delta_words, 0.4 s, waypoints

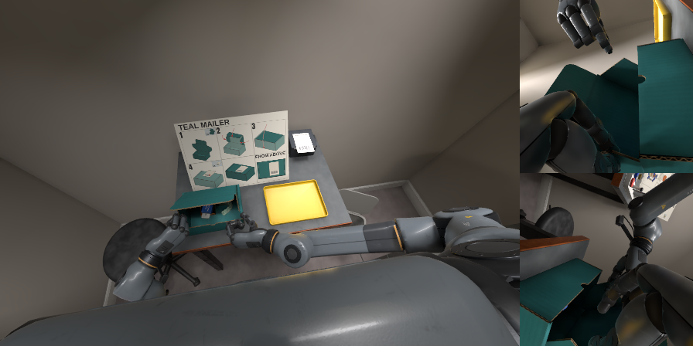R -75 619 217, -42 33 85, -88 8 -47, 16, tips 17 23 123, 26 69 125, 6 43 75, -13 40 66. L -262 638 239, -7 30 95, -85 48 -21, 0, tips 16 -31 123, 23 -44 122, 6 -45 63, -14 -43 56. Base. Head -9 57. Camera 1616, 0 84 54, 100 0 0

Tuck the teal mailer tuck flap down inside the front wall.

R right 4 up 47 away 3 tipaway 2 ccw 22 tipright 9 open 1t500500501i500500500m500500500r500501499 L right 0 tipaway 0t505490497i499510495m500500501r500500500 B500500500 E501500
